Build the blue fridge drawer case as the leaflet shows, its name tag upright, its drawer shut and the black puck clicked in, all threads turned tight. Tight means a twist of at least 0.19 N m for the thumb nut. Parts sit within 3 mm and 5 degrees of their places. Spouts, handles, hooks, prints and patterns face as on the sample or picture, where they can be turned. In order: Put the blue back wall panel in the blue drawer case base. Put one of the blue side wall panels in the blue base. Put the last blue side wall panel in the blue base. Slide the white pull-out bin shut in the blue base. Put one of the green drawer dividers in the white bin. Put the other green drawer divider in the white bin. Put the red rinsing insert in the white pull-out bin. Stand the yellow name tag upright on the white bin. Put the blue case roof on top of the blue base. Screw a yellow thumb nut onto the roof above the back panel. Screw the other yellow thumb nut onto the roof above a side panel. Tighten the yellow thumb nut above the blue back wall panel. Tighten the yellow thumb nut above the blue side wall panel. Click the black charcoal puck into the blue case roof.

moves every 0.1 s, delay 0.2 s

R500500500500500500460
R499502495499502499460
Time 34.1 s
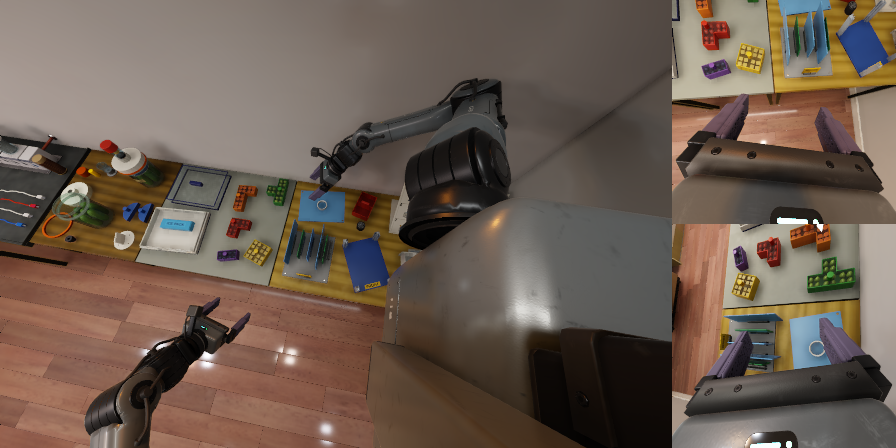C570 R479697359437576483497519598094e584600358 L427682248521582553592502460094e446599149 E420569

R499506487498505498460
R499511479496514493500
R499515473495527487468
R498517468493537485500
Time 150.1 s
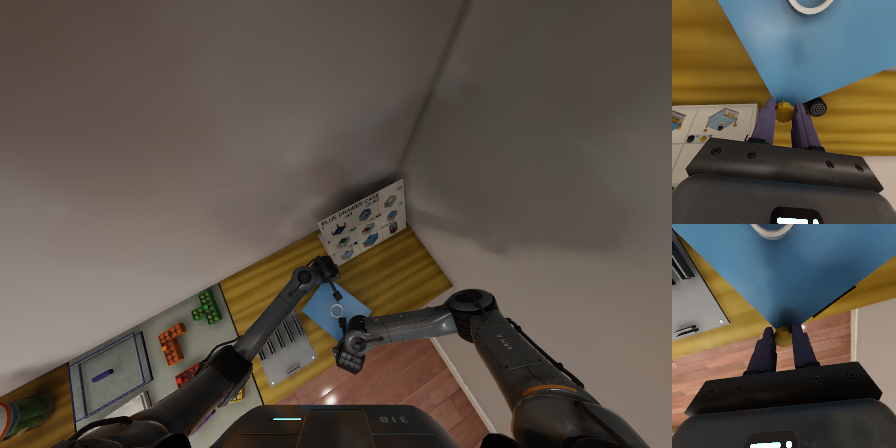C568 R508734221500600500592500540025e577637249 L489734281500600499405500469025e435649216 E500569

R500500499500555500500 L501500501501555500500
R499500499500556500500 L500500501501556499500
R499500499500556501500 L500500501500556499500
R499500500500555501500 L500499501500555499500
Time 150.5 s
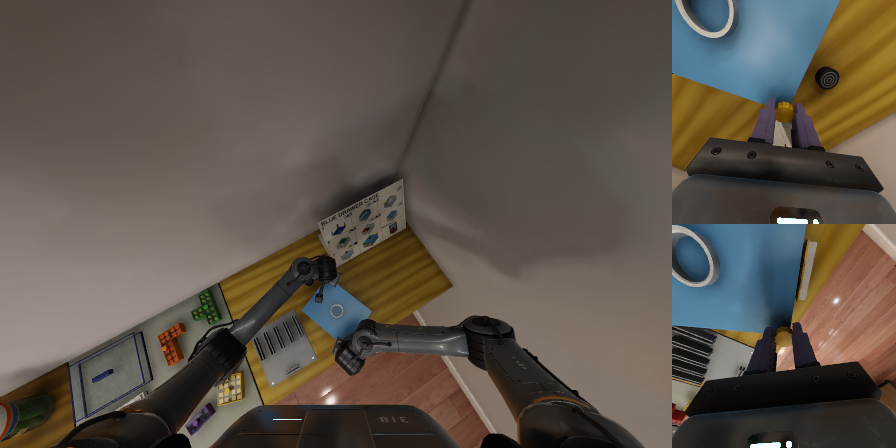C568 R508734221500600500590500456025e585641234 L489734281499600499415500553025e431647226 E500569

R498500500500555501500 L501499500500555499500
R498500500500556501500 L501500500500556499500
R498500501500556501500 L500499500500556500500
R498500501500556501500 L500499499500555500500
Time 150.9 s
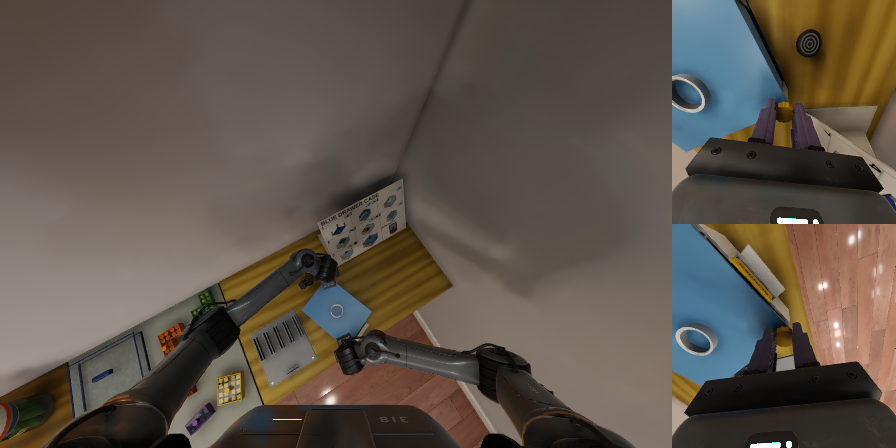C568 R508734220500600500528500404025e589644218 L489734281500600500483500598025e427643238 E500569

R498500501500556500500 L499499499499555500500
R498500502500556500500 L499499499499554500500
R498500502501556501500 L499499498500554500500
R499500503501556500500 L499499498500555500500
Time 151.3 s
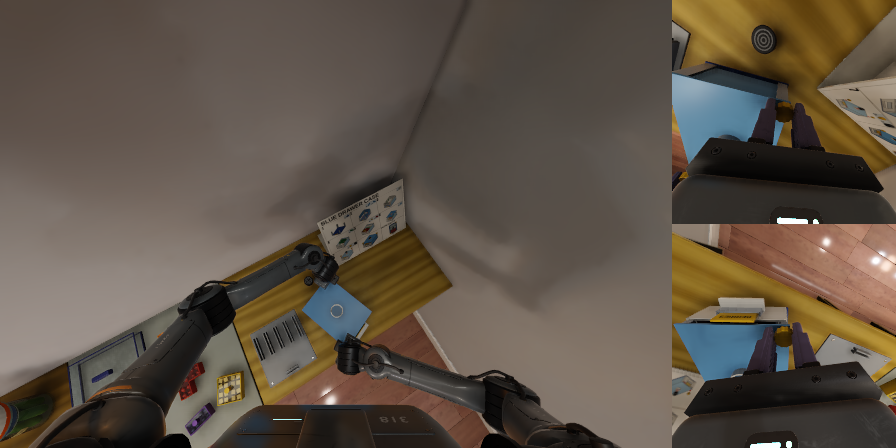C568 R508734220500600500447500415025e590644204 L489734282500600500562500578025e425636250 E500569

R499500503500556500500 L500499498499555500500
R499500503501556500500e489500478 L501499498499554500500
R499499503501556500500 L501499498499554500500
R500499503500556500500 L500499498499555500500
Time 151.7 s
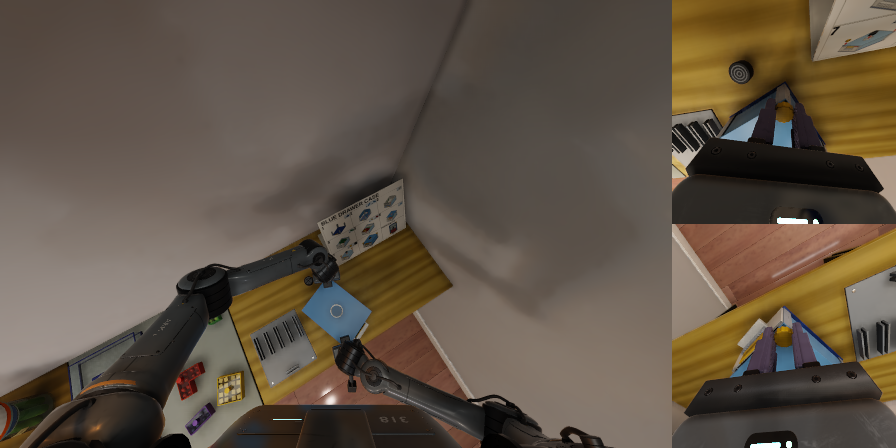C568 R508734220500600500401500483025e587644192 L489734282500600500600500506025e426630259 E500569

R500499503500556500500 L500499498500555500500
R500499503501555500500e477498476 L500499498500554500500
R500499503500555500500 L500499499499554500500
R500499503500556500500e469494474 L501499499499554500500
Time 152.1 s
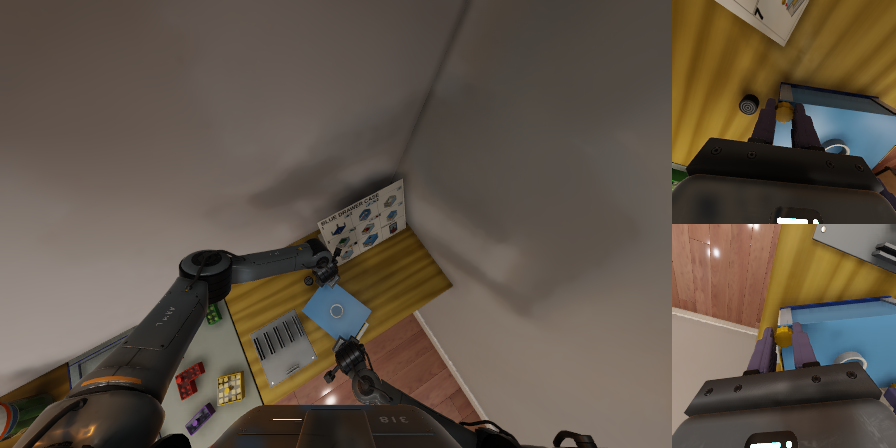C568 R508734220500600500422500562025e579644180 L489734281500600500571500430025e428623267 E500569

R500499502500556500500 L500499499500555500500
R500499502500555500500 L500499500500555500500
R500499501500554500514e460489478 L500499500500554500514
R500499501500555500500 L500499500500554500500
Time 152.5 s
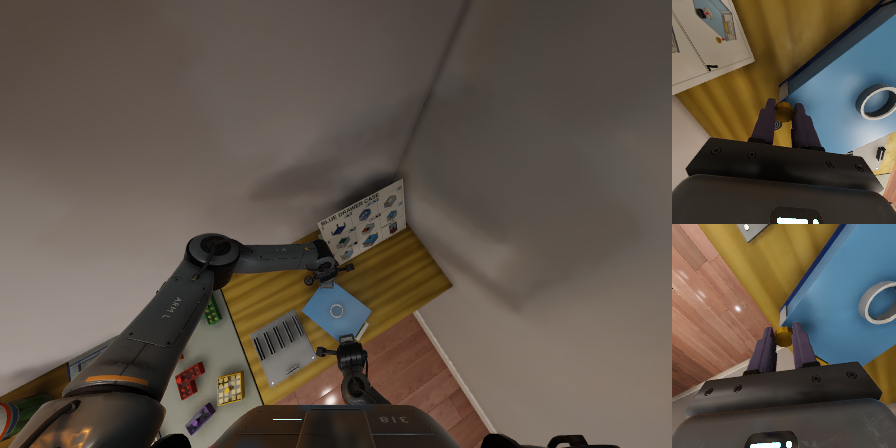C568 R508734220499600500494500600025e566641168 L489734281500600500495500400025e433615274 E500569

R500499500500551500500e460485484 L500499500500550500500
R500499499500531500500 L500499501500531500500
hold
R500500501500501500500
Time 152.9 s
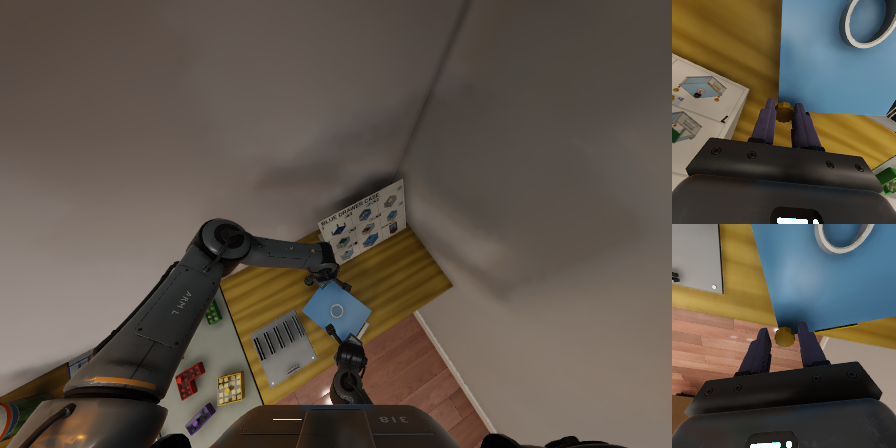C568 R508734221499600500561500579039e548635159 L489734281500600500432500427025e440608279 E500569

hold
hold
hold
hold
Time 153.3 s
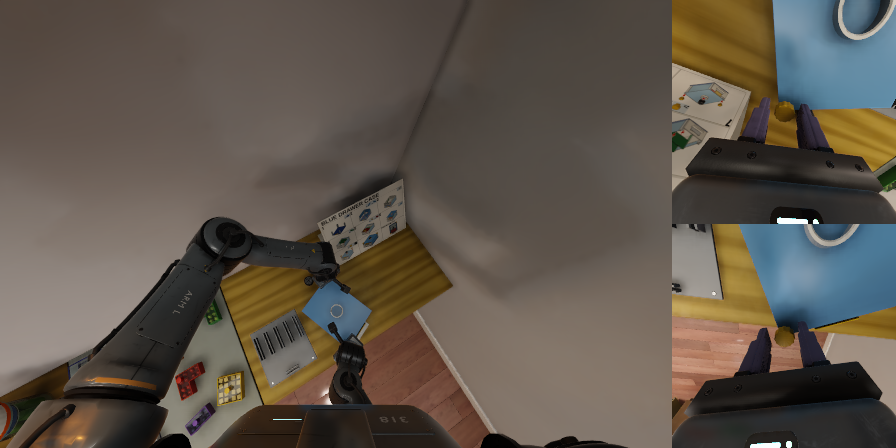C568 R508734221499600500568500573039e546634158 L489733281500600500425500433039e441607279 E500569

R500500500500477500500 L500500500500477500500
R500500500500454500500e538515516 L501500500500454500500
R501500500500446499500 L501500499500446500500
R501500500500445500500 L501500500500446500500
R499500500500446501500e539511524 L499501500500446501500
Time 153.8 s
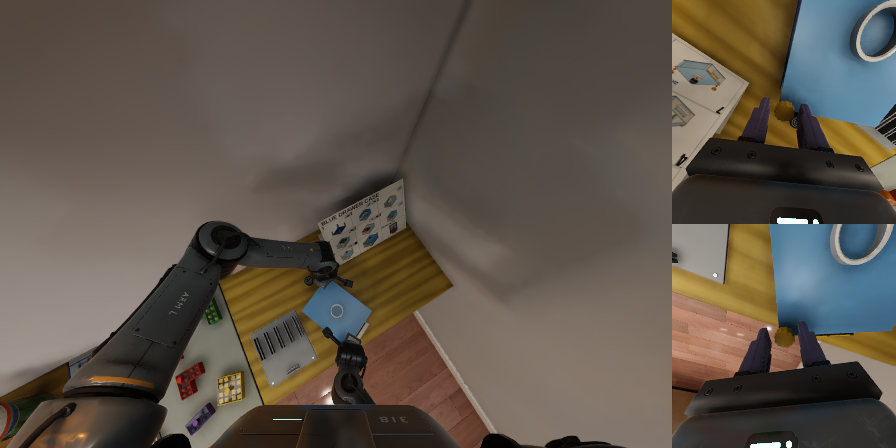C568 R508734221500600500539500592039e554637162 L489733281500600500452500412039e437610277 E500569

R500500500500446500500 L500500500500446500500
R501500500500446500500 L500500500500446500500
R499500500499447500500 L499500500500446500500
R500500499499447500500 L501500499500446500500
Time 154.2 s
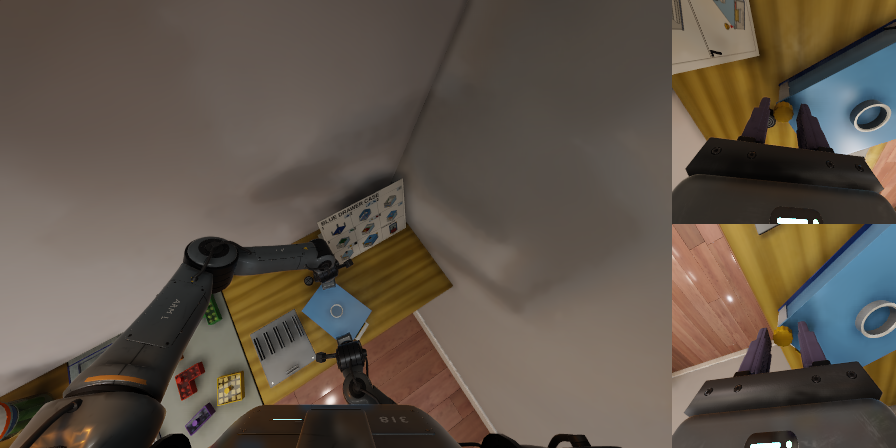C568 R508733221500600501457500590039e571643173 L489733281500600500534500406039e431618272 E500569

R500500500500446501500e523502526 L500500500500445500500
R500500500500446501500 L500501500500445501500
R500500500500446500500 L500501500500446501500
R499500500499446500500 L500500500500446500500
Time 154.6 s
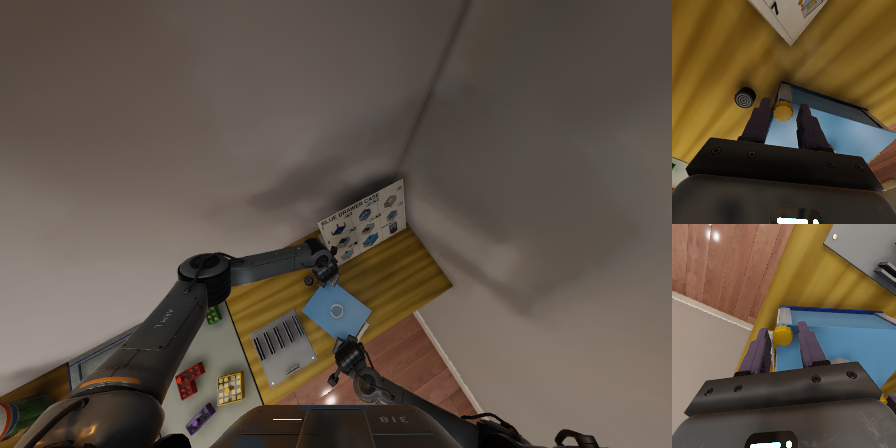C568 R508734221500600500404500528039e583644185 L489733281500600499593500462039e427625265 E500569

R499500500499447500500 L500500500501446500500
R499500500500447500500 L500500500501446500500
R501500500500446500500 L501500500500446500500
R500500500499446500500 L500500500500446500500
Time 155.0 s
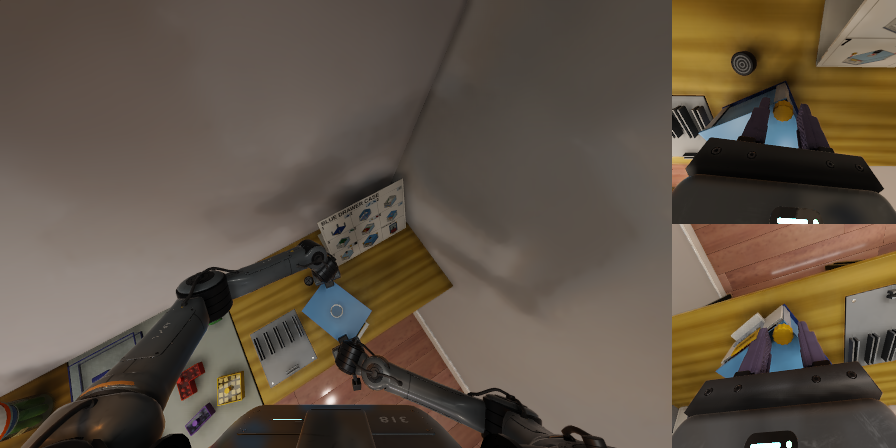C568 R508733221500600500415500448039e588644196 L489733281500600500590500544039e425632256 E500569

R499500500499446500500 L501500500500446500500
R499500499500446500500e500499531 L500500500500446500500
R500500500500447500500 L500500500500446500500
R501500501499447500500 L500500500500446501500
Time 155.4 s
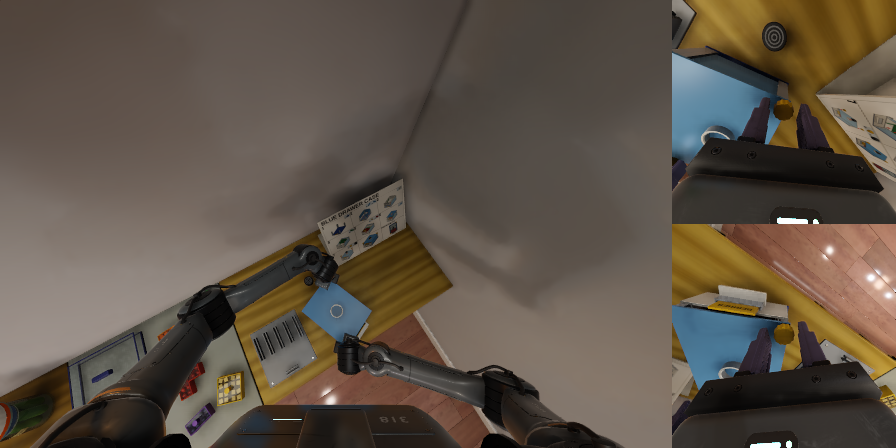C568 R508734221500600500482500402039e590644208 L489733281500600500528500596039e425639246 E500569

R500500500499446500500 L500500499500446501500
R500500500500446500500 L501500500501446500500
R499500500500447500500 L500500501501446500500
R499500500500447500500e485492539 L500500500500446500500
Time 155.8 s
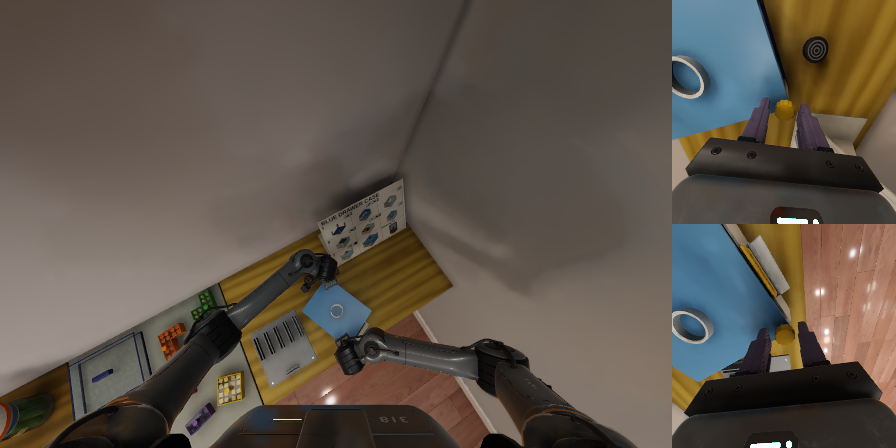C568 R508734221500600500561500421039e589643222 L489733281500600499447501585039e428644234 E500569

R500500500499446500461 L500500500500446500461
R500500500500446499500 L500500500501446501500
R500500500500450499500 L500500500501450501500e507503483
R500500500499470500500 L500500500500470500500
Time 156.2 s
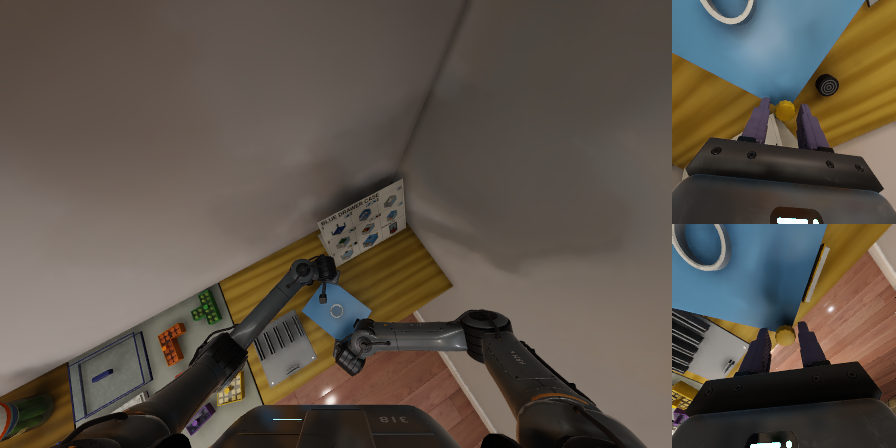C568 R508734221499600500600501492039e583640240 L489733281500600499401500517039e433648222 E500569

R500500501499490500500
hold
L501500500501500500500
hold
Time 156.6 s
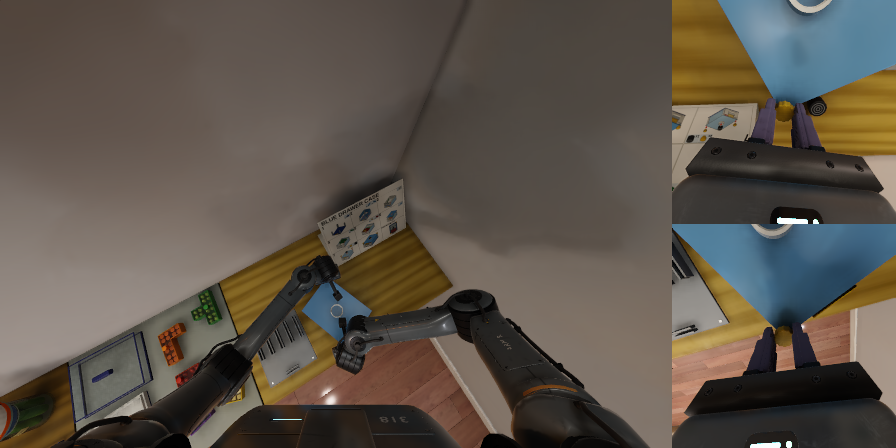C568 R508734221500600500592500540025e577637248 L489734281500600499405499469025e435649217 E500569

hold
R499500499500524501500 L501500500500524499500
R499500499500547501500 L501500500500547499500
R499500500500554500500 L501500500500555499500
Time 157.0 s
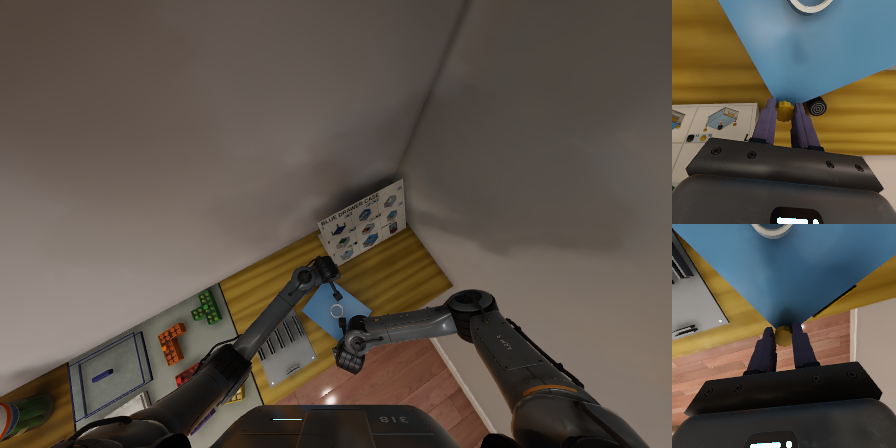C568 R508734221500600500592500540025e577637248 L489734281499600500405499469024e435649217 E500569

R499500500500555500500 L501500500500555499500e489493528
R499500500500556501500 L501500501500555499500
R500500500500555501500 L501499501500555499500
R499499500500555501500 L501499500500555499500
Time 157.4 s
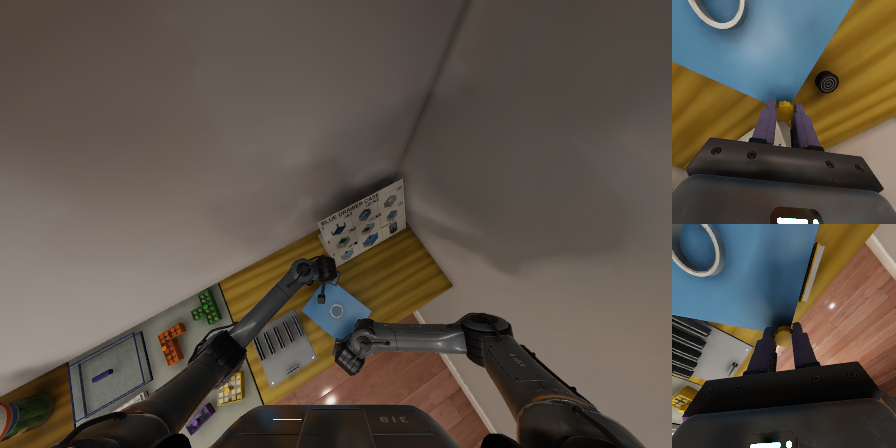C568 R508734221500600500594500465025e585641234 L489734281499600500410500544024e430647226 E500569

R499499501500555500500 L501499500499555500500
R499499501500555500500 L500499500499555500500
R500499501501554500500 L500499500499555500500
R500499502501554500500 L500499500499555500500
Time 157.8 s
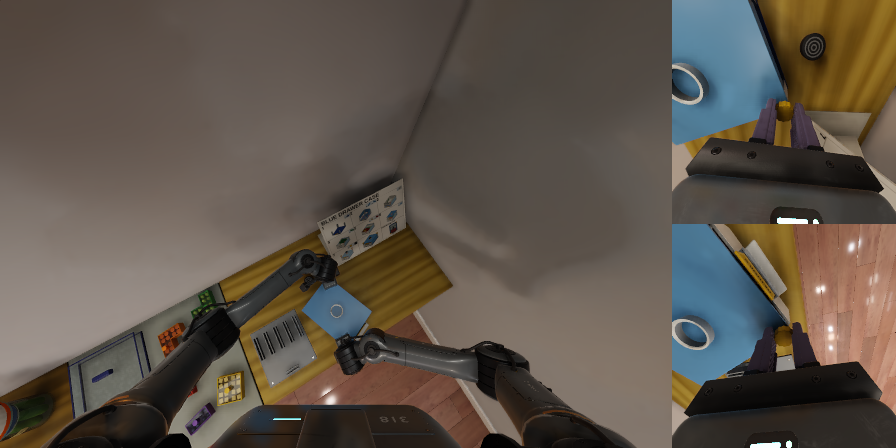C568 R508734220500600500546500411025e589644217 L489734281500600500463500593024e426642239 E500569

R500499502500554500500 L500499500499554500500
R500499502501554500500 L500499500499554500500
R500499502501554500500 L500499499499554500500
R500499503500554500500 L500499499499554500500
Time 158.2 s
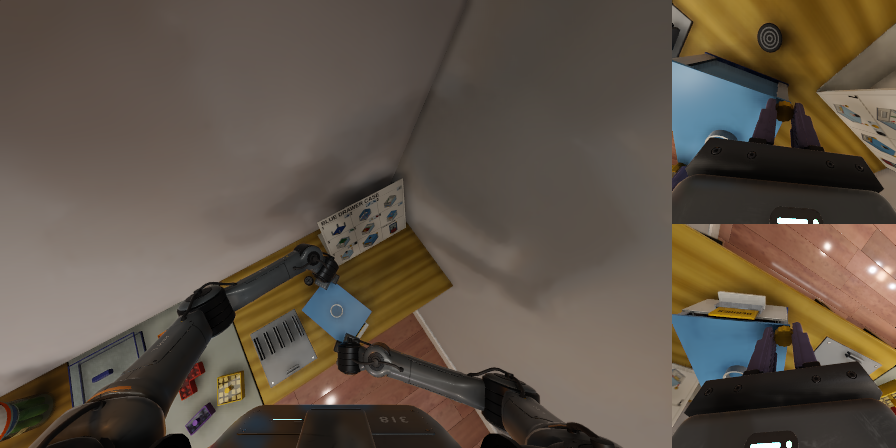C568 R508734220500600500455500411025e590644203 L489734281500600500554500584024e425636250 E500569

R500499503500554500500 L500499499500555500500
R499499503501554500500 L500499499500554500500
R499499502501554500500e487500480 L501499499500554500500
R499499502500554500500 L501499499500554500500
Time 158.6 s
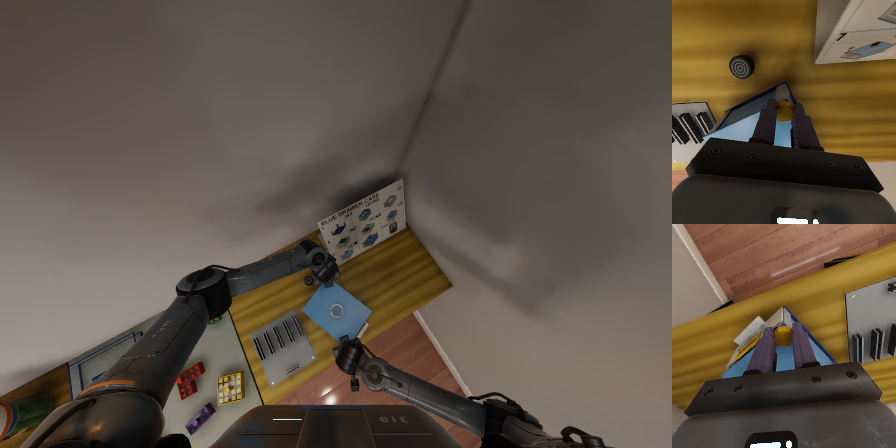C568 R508734220500600499403500474025e587644191 L489734281500600500599500517024e425629260 E500569

R499499502500554500500 L501499499500554501500
R498499502500554500500 L501499499500554501500
R498499502500554500500e474497477 L500499499500555500500
R498499501500553500500 L500499499500555500500
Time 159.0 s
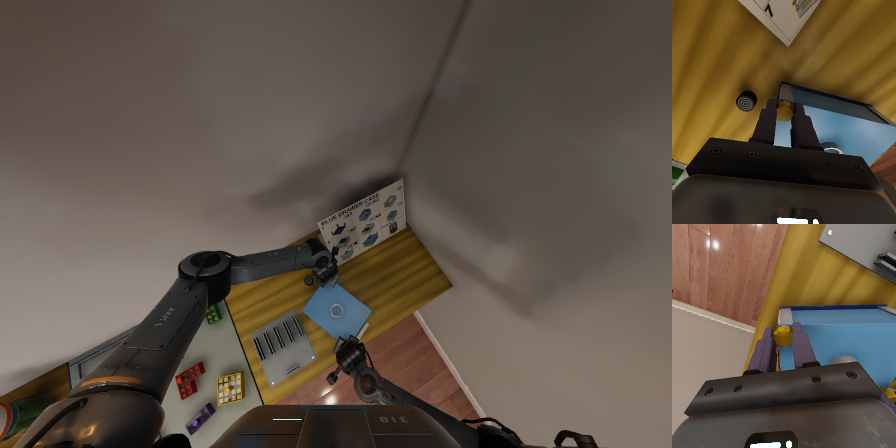C568 R508734220499600500416500555025e579644180 L489734281500600500579500438024e428622268 E500569

R498499501500553500500 L501499499500554500500
R498499501500554500500 L501499499500554500500
R498499500500554500514e460488478 L501499499500554500516
R498499500500554500500 L501499499500554500500
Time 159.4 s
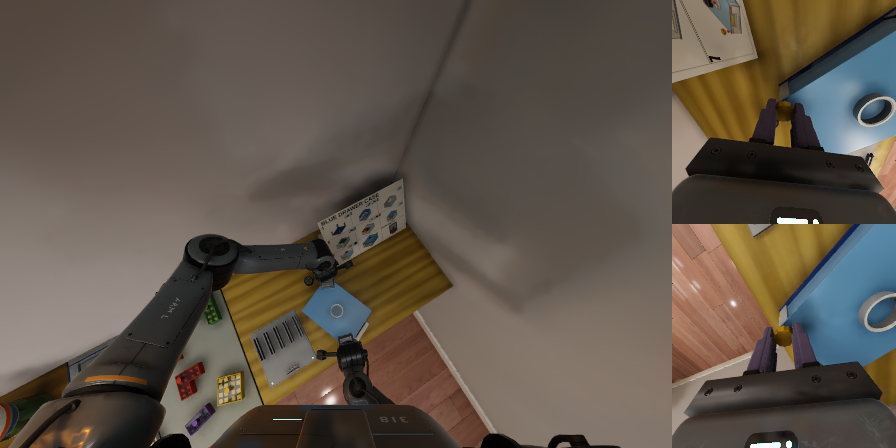C568 R508734221500600500484500599025e566641168 L489734281500600500506500400024e433615274 E500569

R498499500500550500500 L501499499500551500500
R498499499500530500500e476491492 L501499500500531500500
R500499499500509500500 L501499501500510500500
hold
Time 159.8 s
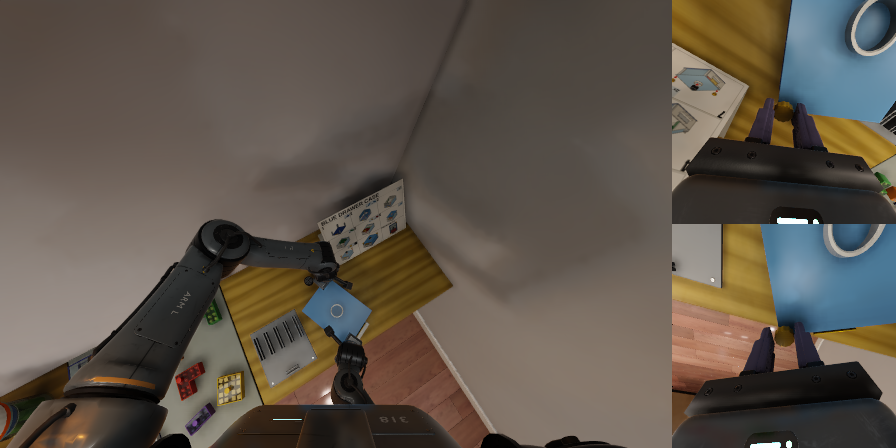C568 R508734221500600500562500579038e547635159 L489734281500600499431499427036e440607279 E500569

hold
hold
R499500501
hold
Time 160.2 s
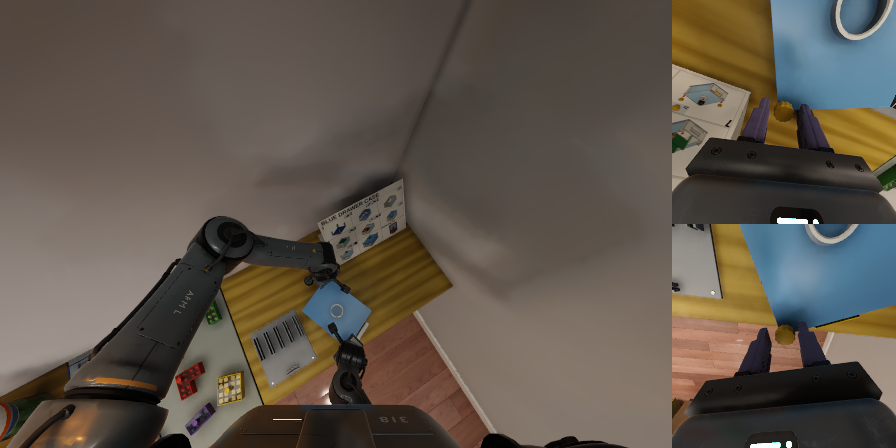C568 R508734220500600500568500573039e546634158 L489733281500600499425499434040e441606279 E500569

hold
hold
R500500500500477500500 L500500500500477500500
R500500500500454500500e537514515 L500500500500454500500
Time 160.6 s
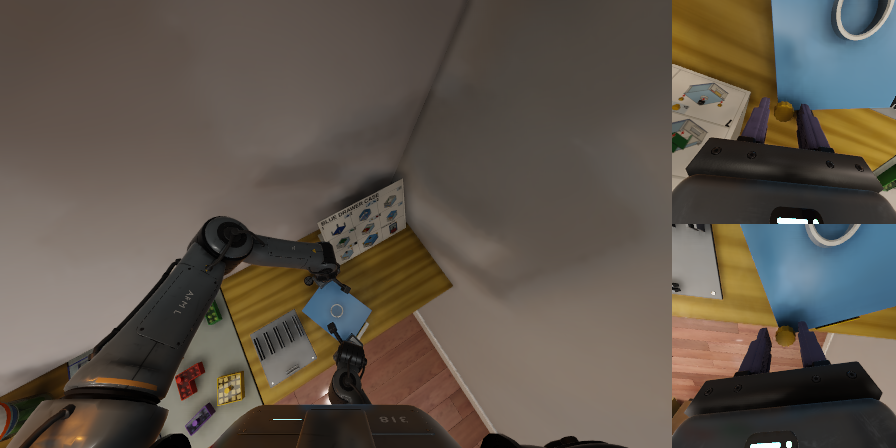C568 R508734221500600500568500574039e546634159 L489733281500600499425499434040e441606279 E500569

R501500500500446500500 L500500500500446500500
R500500500500446500500e542514524 L500500501500445501500
R500500500499446500500 L500501500500446501500
R501500500499446500500 L501500500501446500500
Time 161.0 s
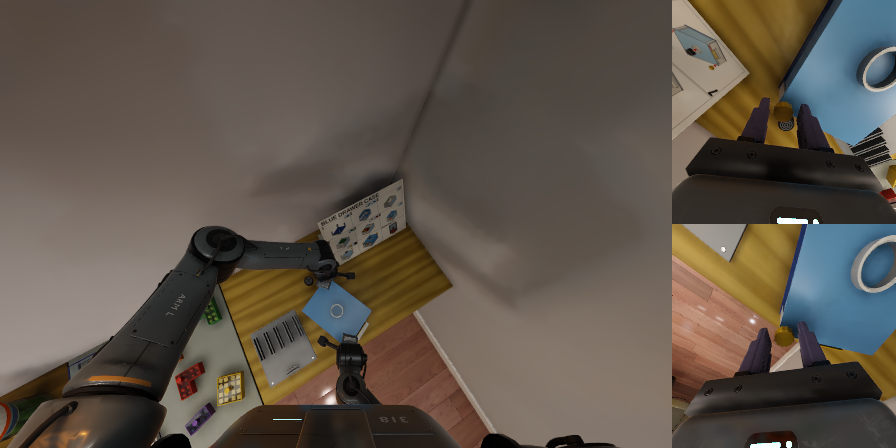C568 R508734221500600501508499600039e558639164 L489733281500600499482499402040e436611276 E500569

R500500500500446500500 L500500500501446500500
R499500500500446501500e530505527 L499500500500446500500
R500500500499447500500 L500500500500446500500
R500500500500446500500 L500500500500445500500
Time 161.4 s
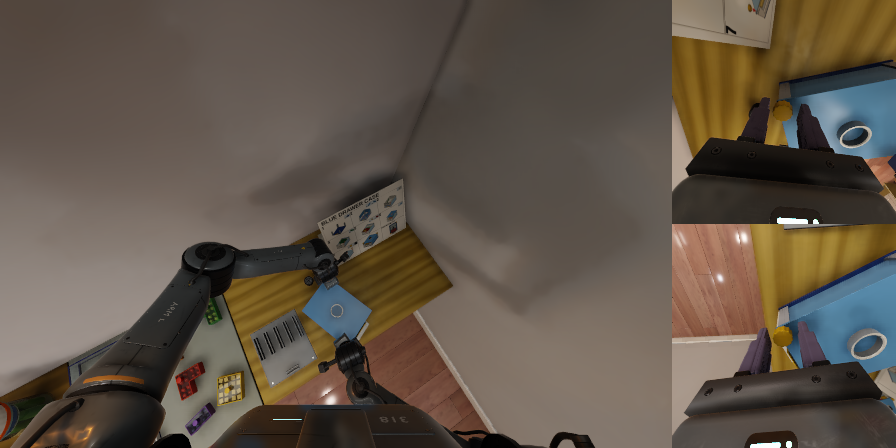C568 R508734221500600501431500572039e574643176 L489733281500600500561500421040e430619270 E500569

R499500500500446501500 L500500500500445500500
R500500500499447500500 L500501500500446500500
R500500500499446500500 L500501500500446501500
R499500500499446501500 L500500500500446501500
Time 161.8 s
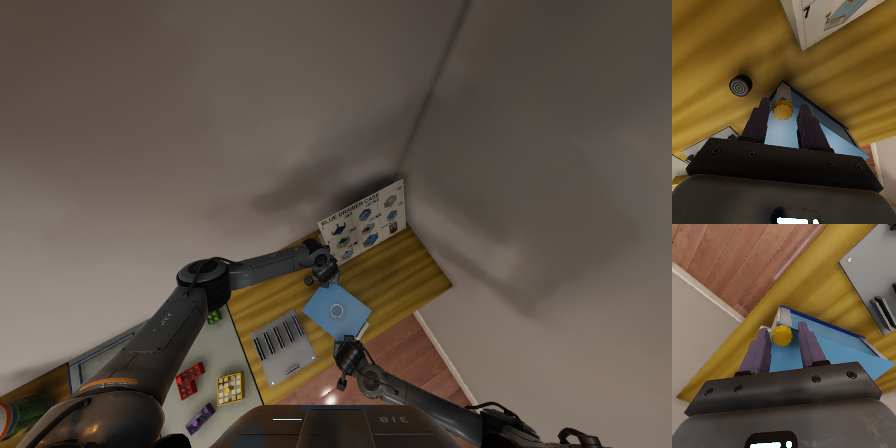C568 R508734221500600501400500497039e585644188 L489733281500600500600500493040e426626263 E500569

R500500500500447500500 L501500500500446500500
R500500500500447500500 L500500500500446500500
R499500500499446500500 L500500500501446500500
R500500499499446500500e502499529 L501500500501446500500
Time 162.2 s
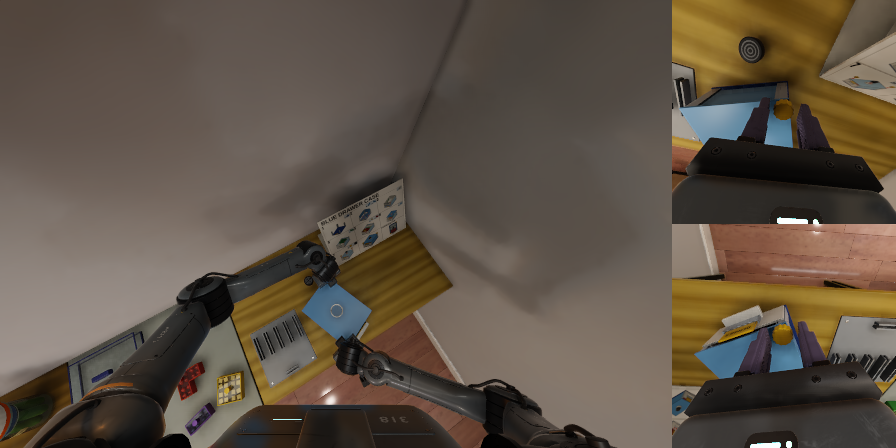C568 R508734221500600501428500431039e589644199 L489733281500600499579501561040e425633254 E500569

R500500500500447500500 L500500500500446500500
R500500501500447500500 L501500501500446500500
R500500499499446500500 L500500499500446500500
R500500499499446500500 L499500499500446501500
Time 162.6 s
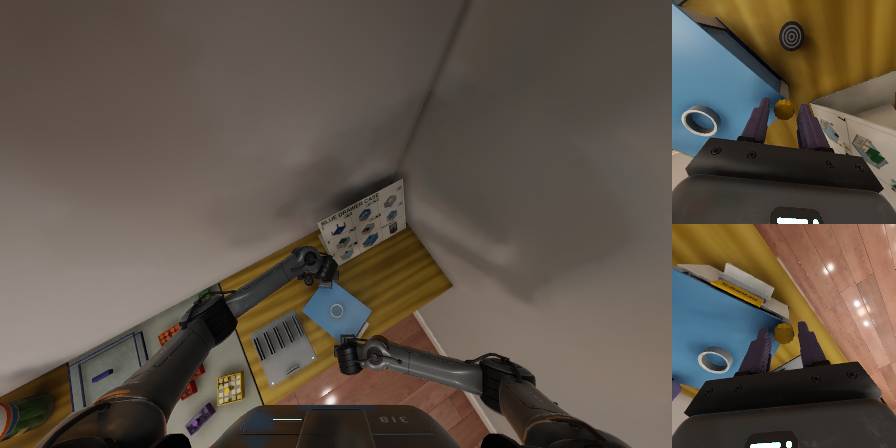C568 R508734221500600501513501401039e590644213 L489733281500600500497500600040e425640244 E500569

R499500500500447500500 L500500500500447501500
R499500501500447500500 L501500500501446500500
R500500500500447500500 L500500500501446500500
R500500500499446500461 L500500500500447500460
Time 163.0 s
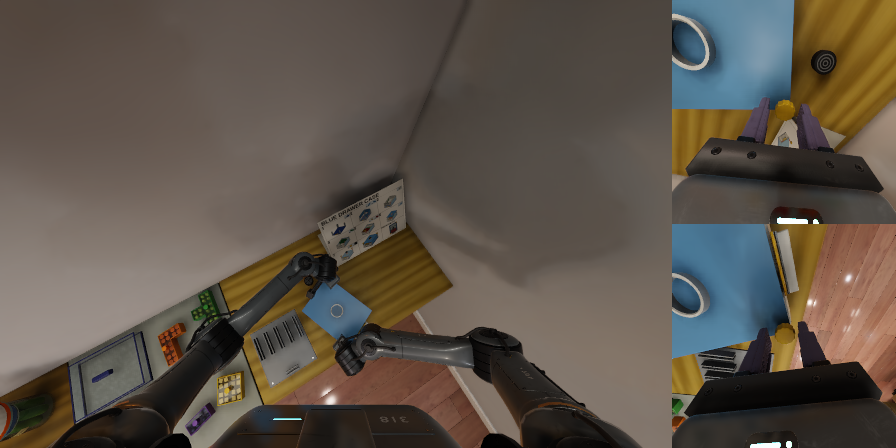C568 R508734221500600501583501444039e587643227 L489733281500600499423500564040e429645231 E500569

R501500501500446499500 L501500501500447500500
R500500500500450500500 L500500500501450501500
R500500499499470500500 L500500499501469501500e503501491
R498500500499490500500
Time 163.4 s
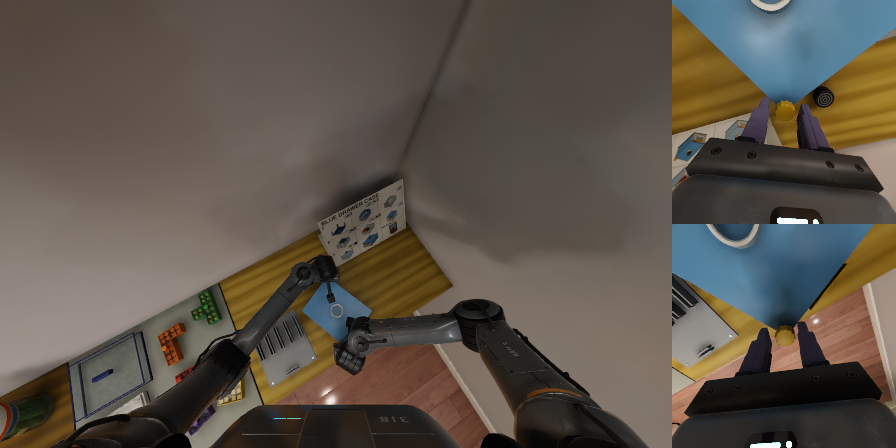C568 R508734221500600501597500523031e580639243 L489733281500600499401500487033e434649220 E500569

hold
L500500500500501499500
hold
hold
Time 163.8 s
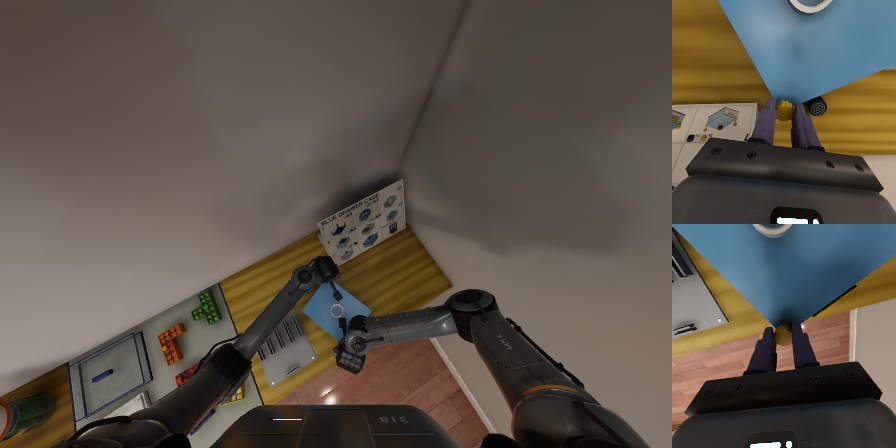C568 R508734221500600500591500541025e577637249 L489734281499600499405499469025e435649217 E500569

hold
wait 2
R498500500500525500500 L501500500500523500500
R498500500500548500500 L501500500500547499500
R499500500500555500500 L501500500500554499500
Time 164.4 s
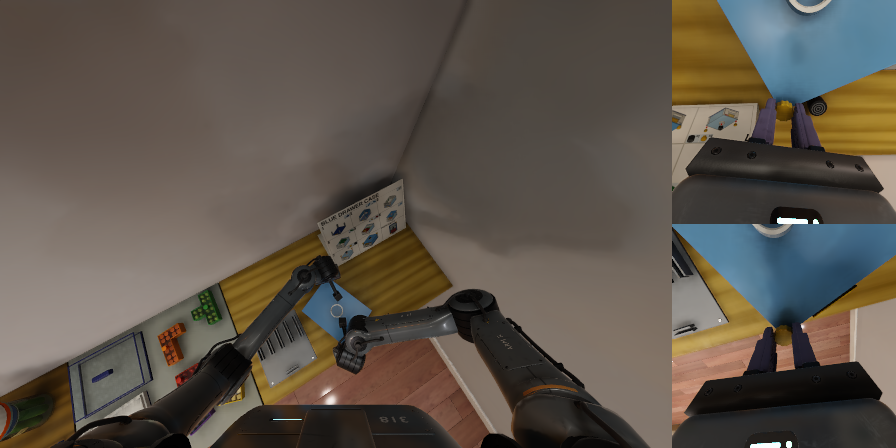C568 R508734221500600500591500541025e577637249 L489734281500600499405499470025e435649217 E500569

R499500500500555500500 L501500500500554499500e488493527
R500499500500555500500 L501500500500555499500
R500499501500555500500 L500500500500555499500
R500499501500554500500 L501500500500554499500
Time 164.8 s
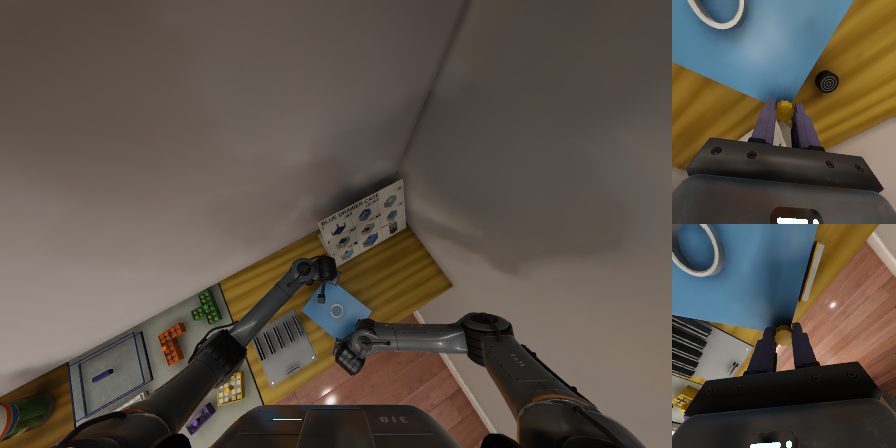C568 R508734221500600500594500465025e585641234 L489734281499600500410500544025e430647227 E500569

R500499501500554500500 L501500500499554499500
R500499501500554500500 L501500500499554500500
R500499501500554500500 L501500500499554500500
R500499501500554500500 L501500500499554500500
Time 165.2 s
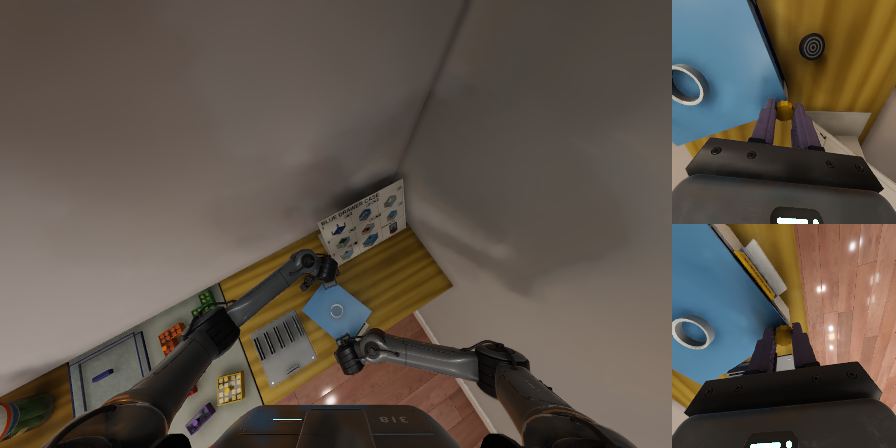C568 R508734220500600500546500411025e590644218 L489734281499600500463500593025e426642239 E500569

R500499501500554500500 L501500499499554500500
R500499501500554500500 L501500499499554500500
R500499502500554500500 L501500499499554500500
R500499502500554500500 L501500499499554500500
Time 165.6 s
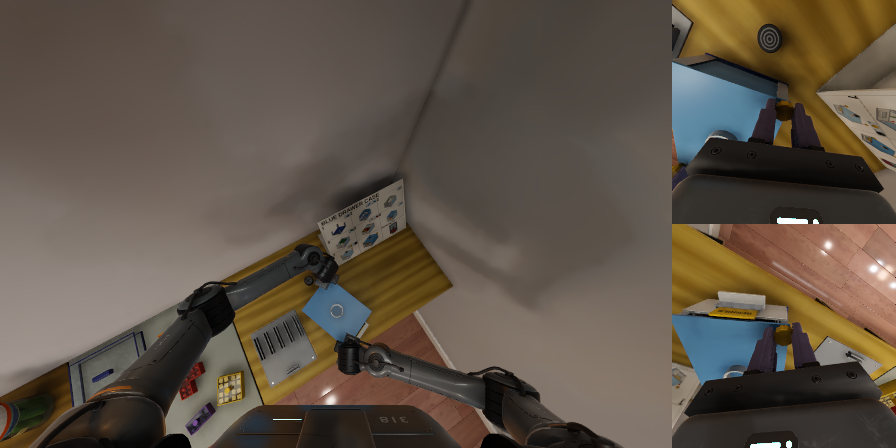C568 R508734220500600500454500411025e590644204 L489734281500600501554500584025e425636251 E500569

R500499502500554500500 L501499499499554500500
R499499502500554500500e488500477 L500499499499554500500
R499499502500554500500 L500499499499555501500
R499499501500553500500 L500499499500554501500
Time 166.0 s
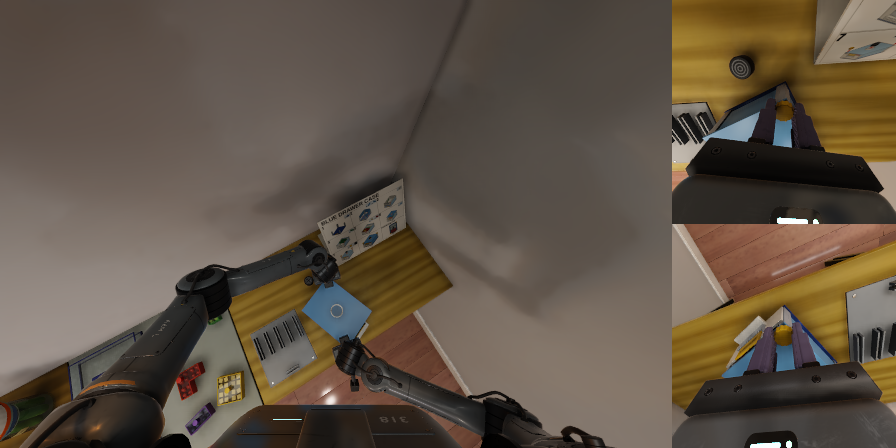C568 R508734220500600500403500474025e587644192 L489734281500600500599500517025e425629260 E500569

R498499501500554500500 L500499499500554500500
R498499501500554500500e477498475 L501499499500555500500
R498499501500553500500 L501499499500554501500
R498499501500553500500 L501499499500554501500
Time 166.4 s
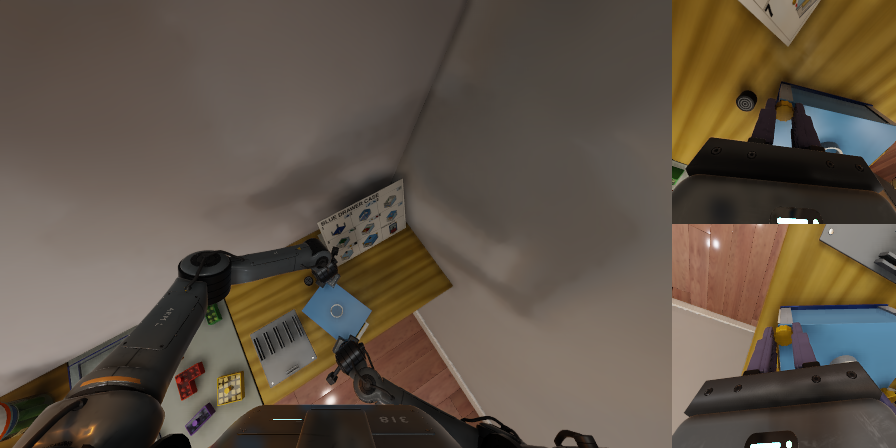C568 R508734220500600500416500555025e579644181 L489734281500600500578500438025e428622268 E500569

R498499501500554500500e465492473 L501499499500554500500
R498499501500554500500 L501499499500554500500
R498499501500554500500e460488477 L501499500500555500500
R498498500500553500500 L501499500500554500500e512488508
